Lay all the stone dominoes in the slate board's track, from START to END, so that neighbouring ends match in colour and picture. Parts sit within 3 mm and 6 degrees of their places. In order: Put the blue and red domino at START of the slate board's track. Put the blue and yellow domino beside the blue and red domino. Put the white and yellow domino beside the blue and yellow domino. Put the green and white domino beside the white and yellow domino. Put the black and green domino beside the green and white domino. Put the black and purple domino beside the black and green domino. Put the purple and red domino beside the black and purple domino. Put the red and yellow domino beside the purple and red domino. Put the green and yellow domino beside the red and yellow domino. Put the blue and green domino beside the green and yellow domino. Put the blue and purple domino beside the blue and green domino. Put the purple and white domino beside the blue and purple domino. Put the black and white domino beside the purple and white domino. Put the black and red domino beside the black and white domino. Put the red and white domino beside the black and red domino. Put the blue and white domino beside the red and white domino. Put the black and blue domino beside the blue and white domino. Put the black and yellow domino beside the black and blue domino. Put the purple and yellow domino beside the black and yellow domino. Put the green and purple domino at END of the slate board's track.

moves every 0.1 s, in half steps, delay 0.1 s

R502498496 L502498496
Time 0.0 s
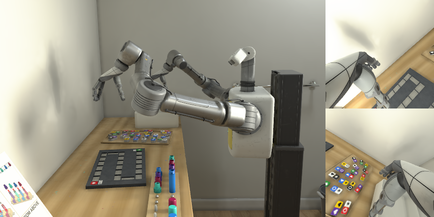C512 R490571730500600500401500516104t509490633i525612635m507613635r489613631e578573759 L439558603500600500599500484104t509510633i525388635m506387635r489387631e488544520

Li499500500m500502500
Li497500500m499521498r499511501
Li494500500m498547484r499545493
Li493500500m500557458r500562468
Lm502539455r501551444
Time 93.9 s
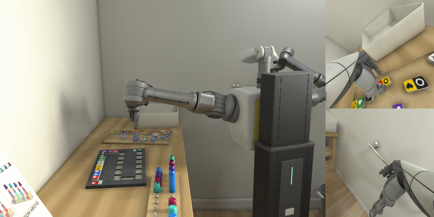C512 R683571778500600500469500595104t509490633i525612635m507613635r489613631e749573713 L455624724500600499504499400020t514475634i517424636m507453580r489456571e467553613

L501510498
L502522496
L502526496
L501524498
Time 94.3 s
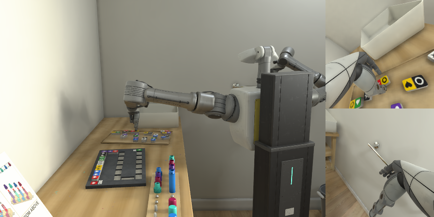C512 R683571778500600500469500595104t509490633i525612635m507613635r489613631e749573713 L455627724500600500504500400020t514475634i517424636m507453580r489456571e467554614

L501518498
L501514498
hold
hold
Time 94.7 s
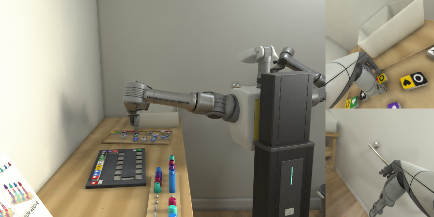C512 R683571778500600500469500595104t509490633i525612635m507613635r489613631e749573713 L455631724500600499504500400020t514475634i517424636m507453580r489456571e467555614

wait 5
Lt501497500i500505500
Lt501495500i500506500
Li500506499
Lt501496500i500507499
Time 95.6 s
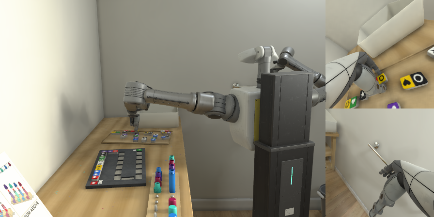C512 R683571778500600500469500595104t509490633i525612635m507613635r489613631e749573713 L455631724500600500504500400015t515472634i517428636m507453580r489456571e467556614

Lt501496500
Lt500497499i500503499
Lt500491498i501508498m500500498r500500498
Lt501486496i502514496m500500496r500500497
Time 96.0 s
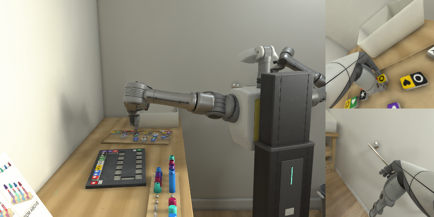C512 R683571778500600500469500595104t509490633i525612635m507613635r489613631e749573713 L455631724500600500504500400012t515470634i516431636m507453580r489456571e467555614

L501494498t501485496i502514496r500500497
L503486499t501484495i502515495m500500497r500500497
L503476499t501484495m500500497r500500497
L501466498t501484496m500500497r500500497
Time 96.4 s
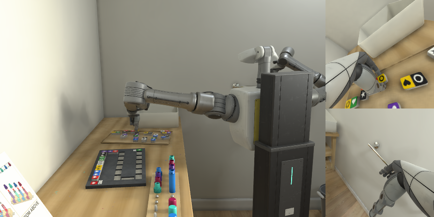C512 R682571778500600500469500595104t509490633i525612635m507613635r489613631e749573713 L456630724500600500504500400010t515469634i516432635m507453575r489456567e467555614

L499458484500506500500t501484496m500500497r500499497
L497454463501516498500t501484496m500500497r500499497
L493462433500528500500t501484495m500500497r500499497
L490478407500540500500t501484495m500500497
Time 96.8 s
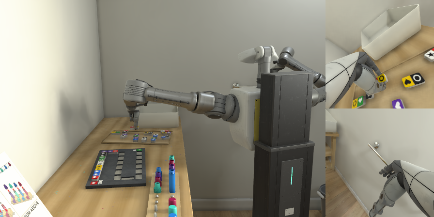C512 R682571779500600500469500595104t509490633i525612635m507613635r489613631e749573713 L455622720500600500499500400010t515469634i516432635m507453572r489455563e468552610

L488490387500550500500t501484495m500499498r500499498
L488498373498556499500t501485496
L488498369498558499500t501485496m499499499r500499499
L489498367499560497500t501485496
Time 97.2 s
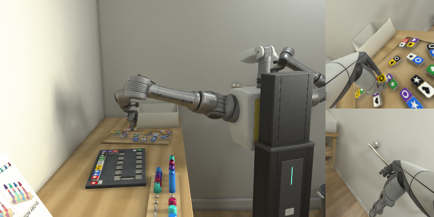C512 R683571778500600500469500595104t509490633i525612635m507613635r489613631e749573713 L453620699499600500467500406010t515468634i516432635m508452569r489454561e472546597

L487498366499560497500t501484495
L485498365499562497500t501484495
L487498366496560498500t501484495
L487500366496560498500t500485496
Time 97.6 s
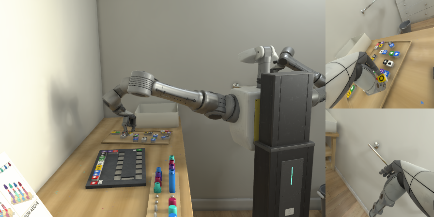C512 R683571778500600500469500595104t509490633i525612635m507613635r489613631e749573713 L450620672499600502431501428010t515468634i516432635m507452568r489454560e476541588

L488502364496560498500t500485496
L487502366498560499500t500485496e510498478
L486506372497556501500t500484495
L488514387497550501500t500484495
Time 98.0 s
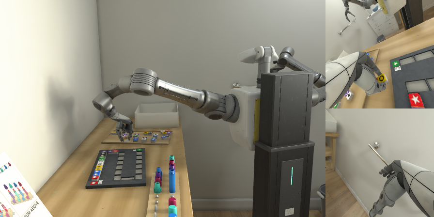C512 R682571778500600500469500595104t509490633i525612635m507613635r489613631e749573713 L447620645500600502407501462011t515469634i516432635m507452568r489454560e479538582

L491522410496540500500t500484495
L494526436496528498500t500485496i503516495
L498524462496518500500t500485496
L499512482t500484496
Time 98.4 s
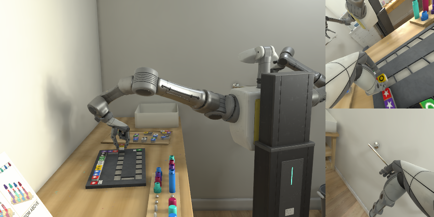C512 R682571778500600500469500595104t509490633i525612635m507613635r489613631e749573713 L445624626500600501401500490010t515468634i517432635m507452568r489454560e481538580

Lt500484496
Lt500484495i502515495
Lt500484495
L503500499t500484495
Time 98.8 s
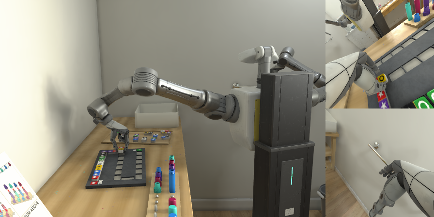C512 R682571778500600500469500595104t509490633i525612635m507613635r489613631e749573713 L445626624500600500400500494010t515469634i517432635m507452568r489454560e480538580

L504500502t500485496
L505504503500498500500t500485496
L504508500t500485496
L503512497t500484495
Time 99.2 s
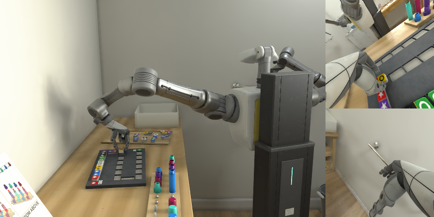C512 R682571778500600500469500595104t509490633i525612635m507613635r489613631e749573713 L445626624500600500400500493010t515468634i517432635m507452568r489454560e480538580

L501512498t500484495
L501508498t500484495
Lt500485496
Lt500485496
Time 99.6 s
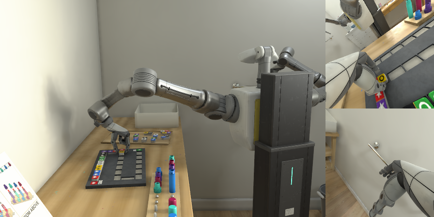C512 R682571778500600500469500595104t509490633i525612635m507613635r489613631e749573713 L445629624500600500400500493010t515468634i517432635m507452568r489454560e480539581

Lt500484496
Lt500484495
Lt500492498i501508498
Lt500500499i500500501
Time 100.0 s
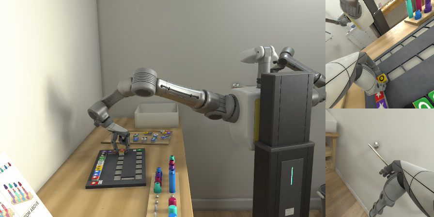C512 R682571778500600500469500595104t509490633i525612635m507613635r489613631e749573713 L446629624500600500400500493011t515469634i517432635m507452568r489454560e480539581

Lt500501500i500499500
hold
Lt500500501i500499499
Lt500501500i500499500
